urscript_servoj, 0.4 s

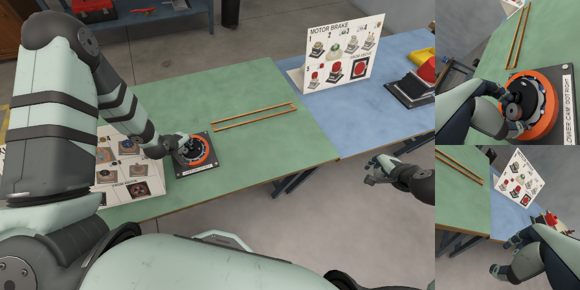R joints 148 31 -26 128 -10 24 -33, 421 -382 172, 1 0 -100, 98 -18 1, 20, tips 12 16 104, 13 62 105, 5 36 62, -8 34 55. L joints 118 17 3 125 -8 41 -30, 433 204 74, -1 0 -100, -99 17 0, 38, tips 13 -14 104, 20 -64 105, 5 -65 105, -8 -34 55. Torso joints 802. Base. Head 12 60. Camera 120 13 718, 49 10 -87, 21 -98 0
servoj([2.5776, 0.5479, -0.4470, 2.2375, -0.1741, 0.4165, -0.5709]) # right
rq_move(191) # right
set_thumb([0.012, 0.016, 0.104]) # right
set_index([0.013, 0.062, 0.105]) # right
set_middle([0.005, 0.036, 0.062]) # right
set_ring([-0.008, 0.034, 0.055]) # right
servoj([2.0545, 0.2892, 0.0459, 2.1780, -0.1321, 0.7190, -0.5189]) # left
rq_move(135) # left
set_thumb([0.013, -0.014, 0.104]) # left
set_index([0.020, -0.064, 0.105]) # left
set_middle([0.005, -0.065, 0.105]) # left
set_ring([-0.008, -0.034, 0.055]) # left
set_torso([0.802])
set_base([0.000, 0.000, 0.0000])
set_head([0.2086, 1.0478])

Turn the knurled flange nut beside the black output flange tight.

servoj([2.5762, 0.5475, -0.4456, 2.2359, -0.1734, 0.4157, -0.5695]) # right
rq_move(190) # right
set_thumb([0.013, 0.016, 0.104]) # right
set_index([0.013, 0.061, 0.105]) # right
servoj([2.0571, 0.2877, 0.0440, 2.0986, -0.1251, 0.6374, -0.5048]) # left
set_thumb([0.013, -0.015, 0.104]) # left
set_base([0.000, 0.000, -0.0001])
set_head([0.2069, 1.0476])
